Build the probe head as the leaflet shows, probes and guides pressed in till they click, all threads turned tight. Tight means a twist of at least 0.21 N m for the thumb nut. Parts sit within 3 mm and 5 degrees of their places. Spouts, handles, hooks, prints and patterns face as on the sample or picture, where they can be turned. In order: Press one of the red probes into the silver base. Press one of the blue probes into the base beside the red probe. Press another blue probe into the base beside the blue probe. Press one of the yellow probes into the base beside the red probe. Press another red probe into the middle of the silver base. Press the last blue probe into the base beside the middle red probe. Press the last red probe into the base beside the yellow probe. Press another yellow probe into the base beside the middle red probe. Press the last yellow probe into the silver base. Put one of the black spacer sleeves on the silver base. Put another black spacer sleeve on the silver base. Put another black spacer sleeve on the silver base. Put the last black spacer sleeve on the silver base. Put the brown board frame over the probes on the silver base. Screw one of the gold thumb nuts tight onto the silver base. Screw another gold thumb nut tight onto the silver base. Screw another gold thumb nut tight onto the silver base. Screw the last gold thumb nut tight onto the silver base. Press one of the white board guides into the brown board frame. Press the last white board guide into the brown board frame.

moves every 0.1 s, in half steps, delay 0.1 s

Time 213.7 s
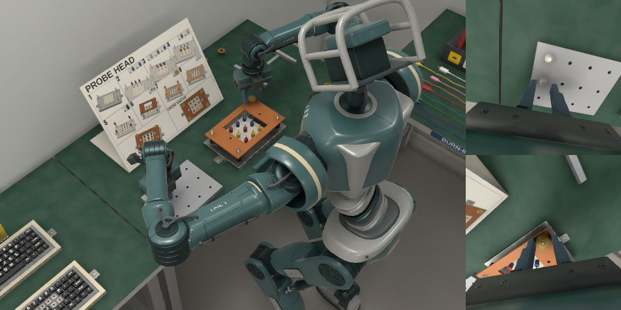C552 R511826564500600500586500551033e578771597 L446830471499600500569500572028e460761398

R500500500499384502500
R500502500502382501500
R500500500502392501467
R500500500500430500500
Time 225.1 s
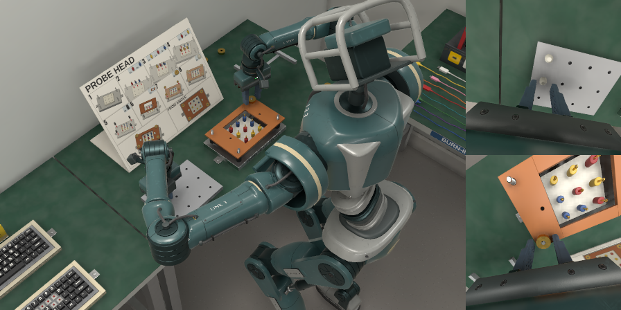C552 R511826564500600500418500443036e578775597 L446830471499600500569500572028e460761399

R502466499 L500506500
R502474499500476500500 L500516500
R500488500500436500500 L500512500
R499498502500404500500
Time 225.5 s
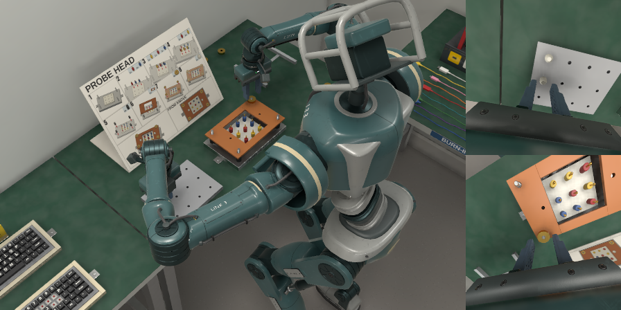C552 R511819564500600500421500438036e578772597 L446830471500600500569500572028e460761399

R500500500502392501500
R500500500502392501500e498492499
R500500500500392500500
R500500500500392500500
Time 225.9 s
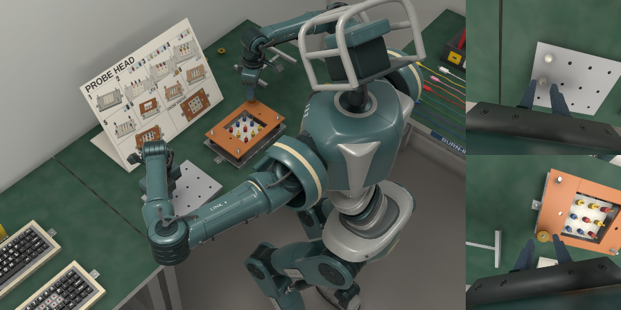C552 R511819564500600501482500402036e578771597 L446830471500600500569500572028e460760399

R500500500499392502500
R500500500499392502500
R500500500500392500500
R500500500500392500500
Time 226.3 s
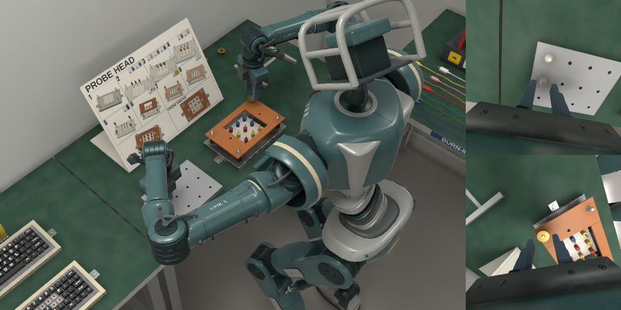C552 R511819564499600500556500417036e578771597 L446830471500600500569500572028e460760399

R500500500500392500500
R496500507502412501506
R489500522504448499500
R479500542511472499500
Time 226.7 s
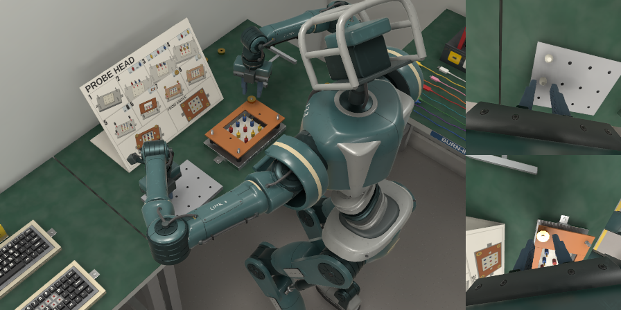C552 R511819564500600500597500474038e578770597 L446830471499600500569500572028e460760399

R470500564515476498500
R462500578520472498500
R455502587521468500500
R451504586521468500500
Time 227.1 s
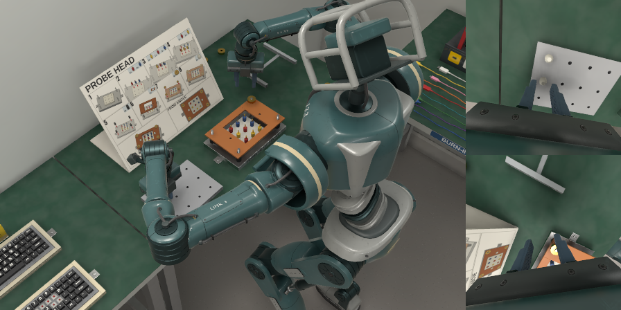C552 R505819576500599510600500495042e575768596 L446830471499600500569500572028e460760399

R451504587522468503500
R446504588524468505500
R445506586521468506500
R444508583521466506500
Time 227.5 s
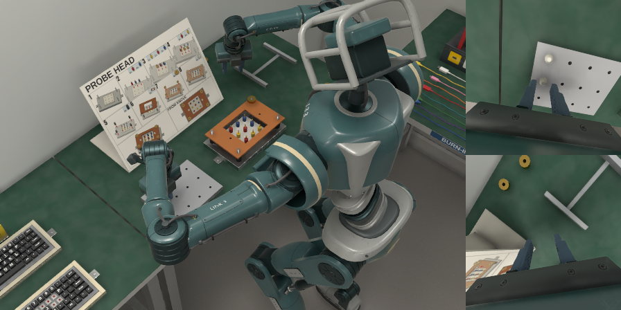C552 R495820595495597525598500518042e571766595 L446830471499600500569500572028e460760399

R441508585522466509500
R442510583522468509500
R440516582520468510500
R441528576517468512500
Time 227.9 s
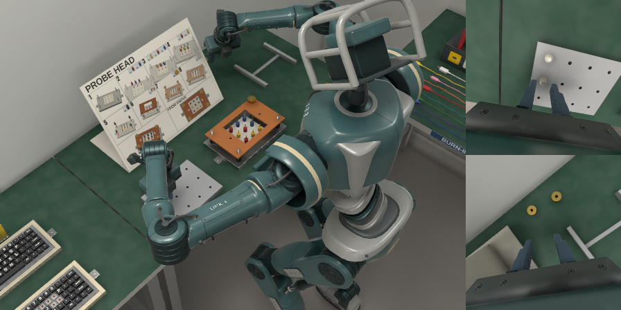C552 R483822612484592536591500541042e567767593 L446830471499600500569500572028e460760399

R446542569517472512500
R459550554514478510500
R477548529508488507500
R491534510
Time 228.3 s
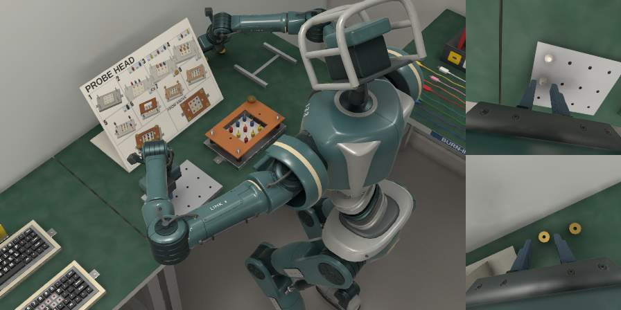C552 R472829626471586542581499558042e562772589 L446830471499600500569500572028e460760399

R496518501
hold
hold
hold
